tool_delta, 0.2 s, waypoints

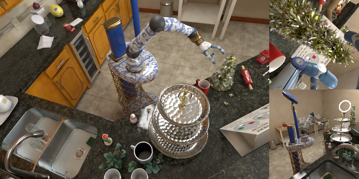R 464 916 871, 61 50 -61, 35 -86 -36, 92, tips 0 27 97, 58 34 147, -58 34 147. Base. Camera 1110, -9 81 58, 99 12 0

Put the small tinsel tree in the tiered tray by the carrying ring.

R499500499500500500499t500500500i500500500m500500500 B506503500
